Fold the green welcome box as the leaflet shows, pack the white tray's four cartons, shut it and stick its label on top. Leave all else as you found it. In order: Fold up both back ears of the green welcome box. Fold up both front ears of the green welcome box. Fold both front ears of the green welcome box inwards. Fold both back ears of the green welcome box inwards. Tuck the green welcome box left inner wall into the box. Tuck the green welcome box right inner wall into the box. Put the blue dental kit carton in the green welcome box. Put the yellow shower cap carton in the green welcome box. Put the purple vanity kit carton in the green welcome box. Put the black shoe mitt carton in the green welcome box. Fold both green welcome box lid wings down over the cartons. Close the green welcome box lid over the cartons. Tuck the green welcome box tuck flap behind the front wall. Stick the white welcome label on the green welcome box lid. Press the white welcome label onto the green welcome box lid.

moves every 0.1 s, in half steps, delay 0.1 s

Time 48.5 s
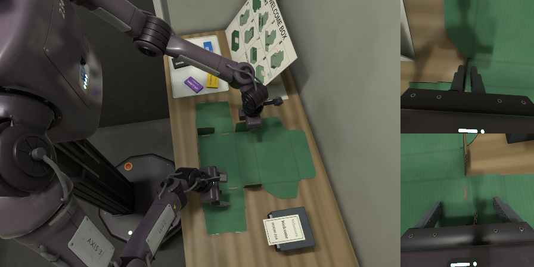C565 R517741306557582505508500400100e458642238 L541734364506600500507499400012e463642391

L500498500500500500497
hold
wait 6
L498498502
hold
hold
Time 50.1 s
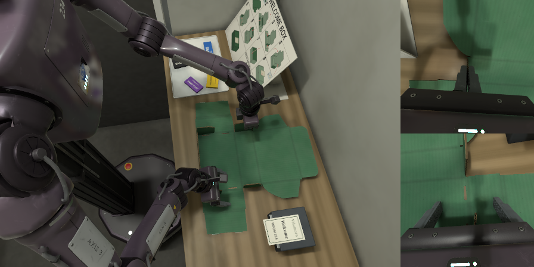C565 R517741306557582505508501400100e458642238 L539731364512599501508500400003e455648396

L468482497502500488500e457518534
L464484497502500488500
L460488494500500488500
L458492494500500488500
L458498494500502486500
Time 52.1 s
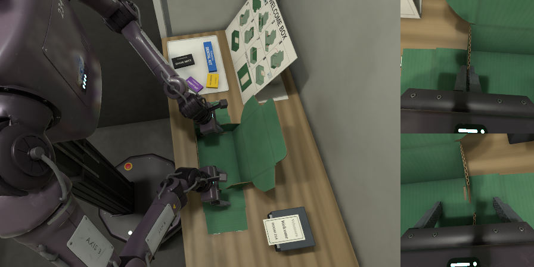C565 R517741306558582506509500400100e458642238 L514736363547588504508500400003e434648421

hold
hold
L502506498499500504506
L501510496498498512500
L499514496499496522500
L496520497496498526500
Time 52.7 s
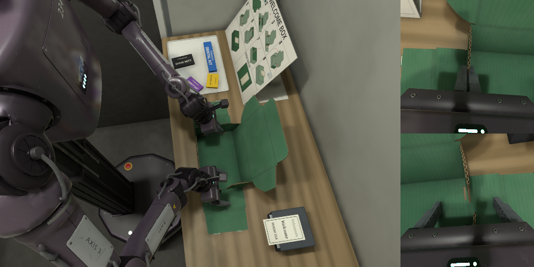C565 R517741306558582505509500400100e458642238 L514736363544590504509500400003e434649420

L496522499496500526500
L496524499497500524500
L498526500497500524500
L500526500497500522500e521506463
L502524500497500520500
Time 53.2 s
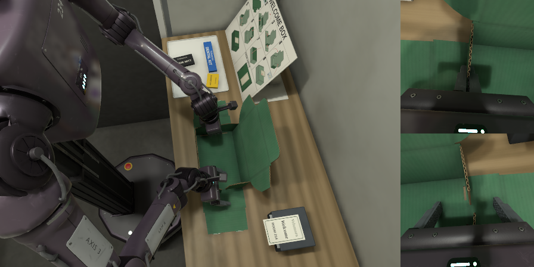C565 R517741306558582505509500400100e458642238 L512739362522598502511500401003e435653409

L504520501498500514500
L504514501
hold
hold
L504508501500500502528
hold
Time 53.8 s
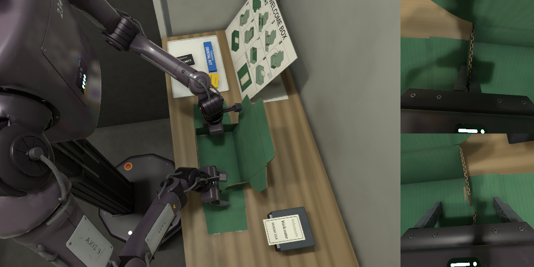C565 R517741306558582505509500400100e458642238 L512741362515599502511500401003e436653406

hold
hold
hold
hold
L502486500
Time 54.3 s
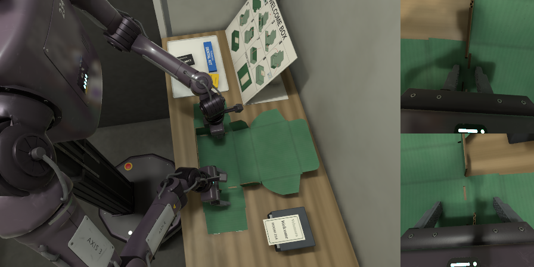C565 R517741306558582505509500400100e458642238 L513742362514599502511500401031e437653406

L504464501499500504500
L514444502499500508500
L526434502499500510500
L546446506499500510500
L566474507499500510500
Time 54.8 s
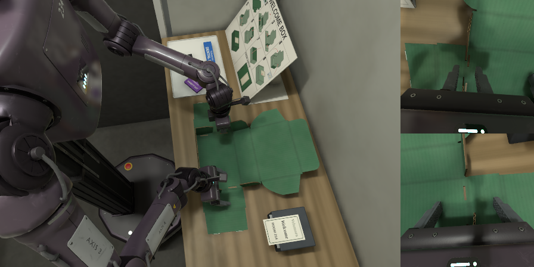C565 R517741306558582505509500400100e458642238 L519729363508600500511499401031e439653400

L568496506501500510500
L558500504501500508500
L538500503
L516500502
hold
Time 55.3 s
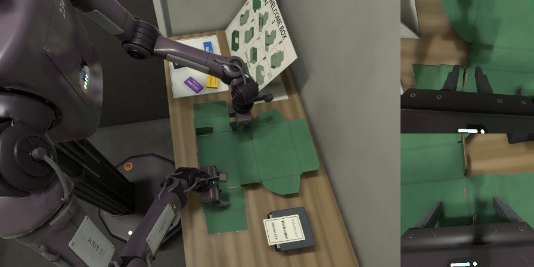C565 R517741306558582505509500400100e458642238 L531728365502600500511500401031e453649394

hold
hold
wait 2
L502502498
hold
hold
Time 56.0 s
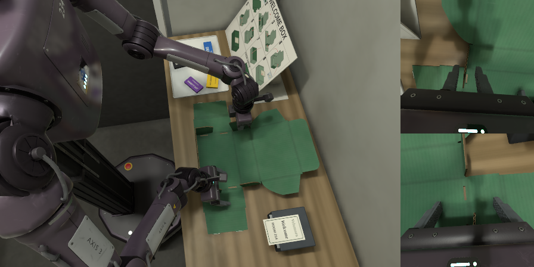C565 R517741306558582505509500400100e458642238 L531728365502600500511500401031e453648394

hold
L516510500499500504497
L530518502499502506500
L524512501
L508502501500500500500
hold
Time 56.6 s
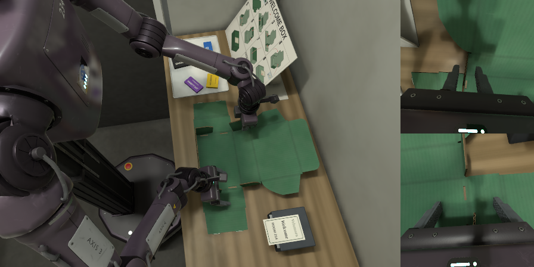C565 R517741306558582505509500400100e458642238 L536731365500600500510500400031e460645392

L498500500500500500497
hold
L500500498500500500497
hold
L500500500500500500497
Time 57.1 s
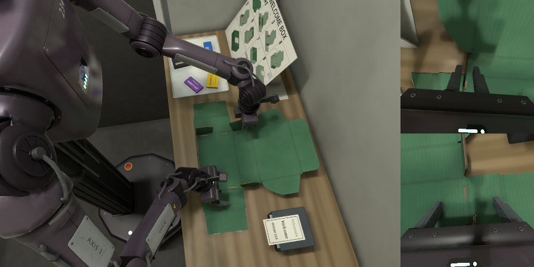C565 R517741306558582505509500400100e458642238 L536731365500600500510500401022e460645392

hold
L500498500500500500497
hold
L498500500500500500497
hold
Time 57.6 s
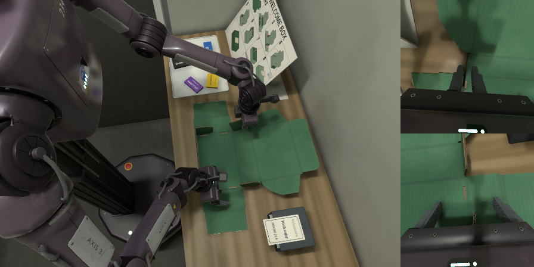C565 R517741306558582505509500400100e458642238 L536731365500600500510500400013e460645392

L500500500500500500497
hold
L500500500500500500497
hold
L500500498500500500497
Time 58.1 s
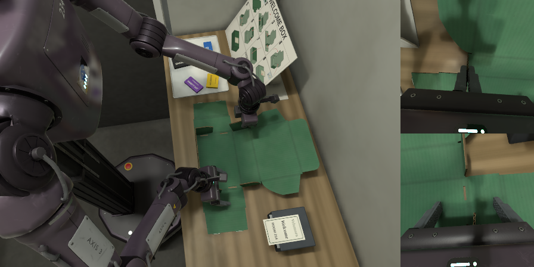C565 R517741306558582505509500400100e458642238 L536731365500600500510500400003e460645392

hold
L498500500
L494496499501500496507
L490492499501500494500
L482490497501500492500
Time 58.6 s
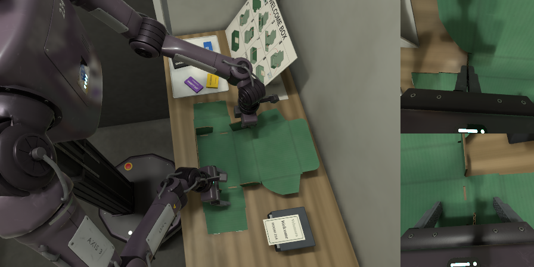C565 R517741306558582505509500400100e458642238 L536731365502600500510500401002e458646393

L476488497501500492500
L468488496501500492500
L468488496499500490500
L468490496500500486507
L468494496500500486500e460508541
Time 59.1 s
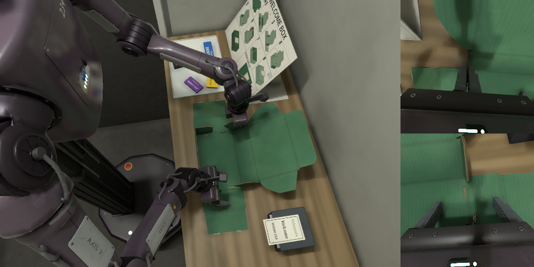C565 R517741306557582506509501400100e458642238 L529728364514599501510500401003e444652402

L466498495502500486500
L466502495502500486500
L464508495500500486500
L466512495500500486500
L469514494502500488500
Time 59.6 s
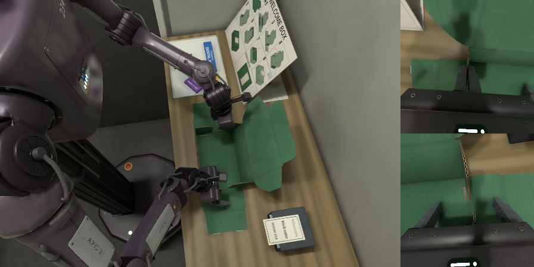C565 R517741306558582505509500400100e458642238 L521728364529596503510500401003e436651414

L471516494501500490500
L475518494501500490500
L478518495501502492500
L486514498
hold
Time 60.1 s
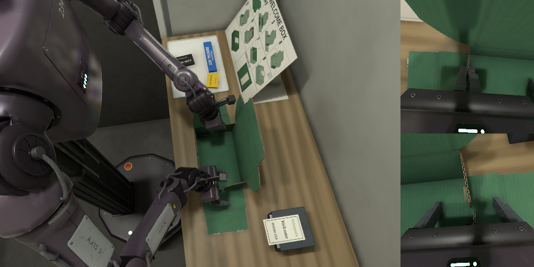C565 R517741307558582505509500400100e458642238 L515731363539592504511500401003e434648420

hold
L494510497501500494500
L490514497502500488500
L490514499502502486500
L494512499501502490500
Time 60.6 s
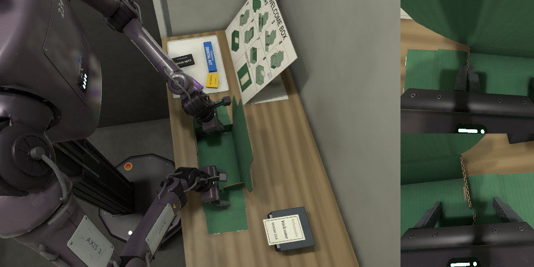C565 R517741306558582505509500400100e458642238 L514732363544590505511500401003e435648422

L494510499501502496500
hold
hold
R501512492500502488460
R507502493501502480460
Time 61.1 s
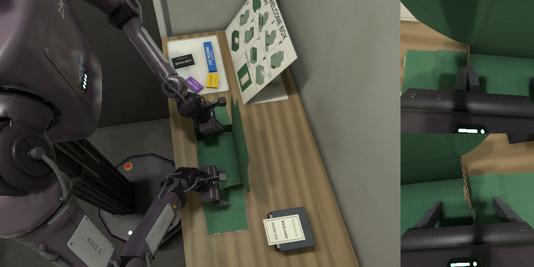C565 R517741306558581505509500400100e458642238 L514732363549587504511499401003e436647423

R505502495503502482460
R503506494502500488460
R501510494501500494460
R499512494501500496460
R499510494501500494460
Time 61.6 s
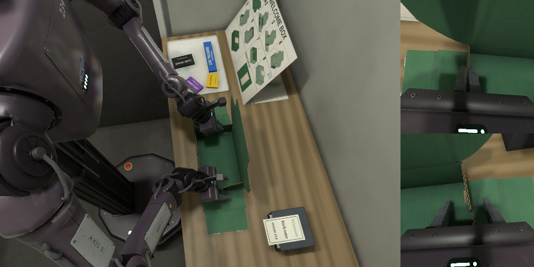C565 R518740306564577506508500400060e458642239 L514732363549587505511499401003e435647424

R499510494499500494460
R499512494499500496467
hold
hold
hold
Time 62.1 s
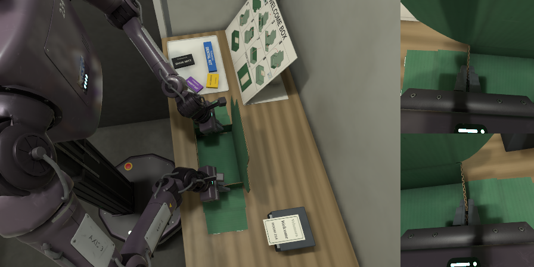C565 R518740307564577506509500400003e458642239 L514732363549587505511499401003e435646424

L494508499502500500522
hold
L494508499500502502500
hold
hold
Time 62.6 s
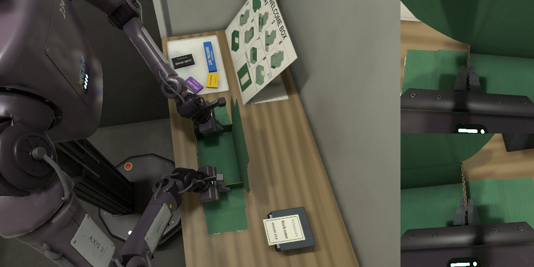C565 R518740307564577506509500400003e458642239 L513733362549587504510499401018e435647423

hold
L500496500
L494476499499500504500
L486454500497500508500
L476440511495500509500
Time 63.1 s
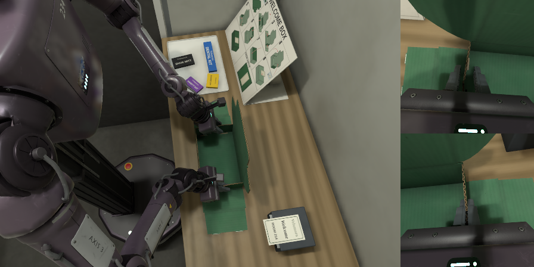C565 R518740306564577506509500400003e458642239 L513730362547588504510499401025e433646425

L470440528494500511526e453490530
L468462556494500511500e445486533
L466492580494500511500e445484533
L472520587492500513500e456482528
L480536584492500513500
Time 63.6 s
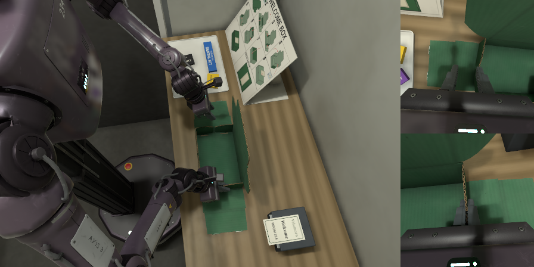C565 R518740306564576506509500400003e458642239 L505720374539592499510495401041e421643433

L490550573494500513500
L497558562494500511500
L499554550495500509500
L499542538497500508500
L499522520
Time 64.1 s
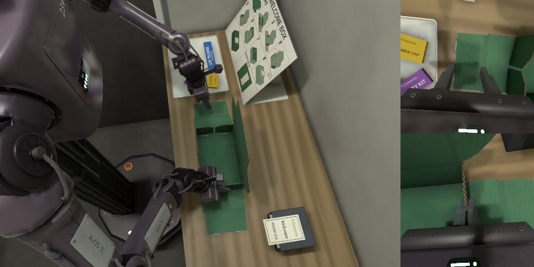C565 R518740306564577506509500400002e458642239 L503733393528596493511490401051e419641435

hold
L500498498500500500500
hold
hold
hold
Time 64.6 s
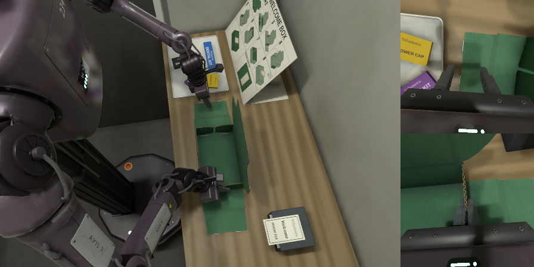C565 R518740306564577506509500400002e458642239 L503736396527596492511489401051e420641435

hold
hold
L498498498
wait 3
L505518497500502500500
L509532495
L510530489500502500500
L508522485502502498500
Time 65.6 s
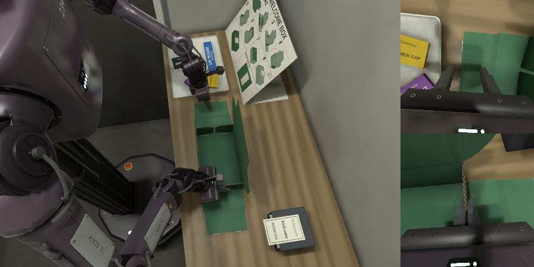C565 R518740306564577506509500400003e458642239 L504740395526596492510489401051e422643432

L505512478
L501504476
L501504476
L501502480
L500496484
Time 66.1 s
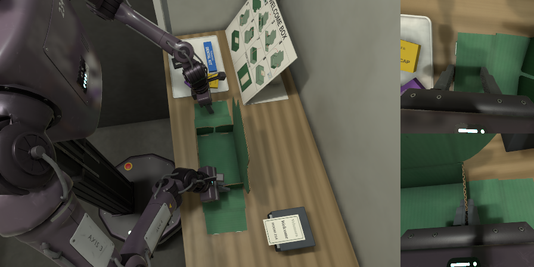C565 R518740306564577506509500400003e458642239 L505742392527596494510492401051e423644430

L500488488498502500500
L498482486500502500500
L498480484500500500500
L499478482500500500500
L499476480500500500500
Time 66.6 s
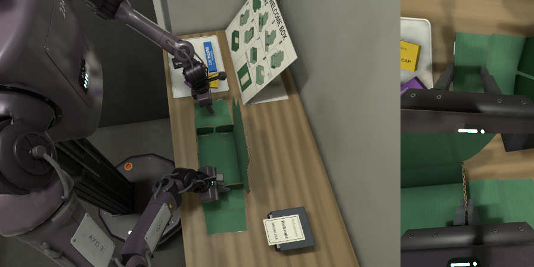C565 R518740306564577506509500400002e458642239 L505739391526596496510494401052e423644431

L499476476502500500500
L500476472502500500500
L501476468502502500500e508502497
L501478466502502500500
L501488462
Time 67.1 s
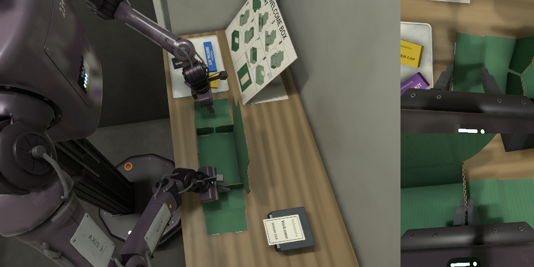C565 R518740306564577506509500400002e458642239 L506732388526597502509499400052e424644430

L502496460500500500460
L499506462498502500460
L501516466494502499460
L500518470
L498516469490502501500
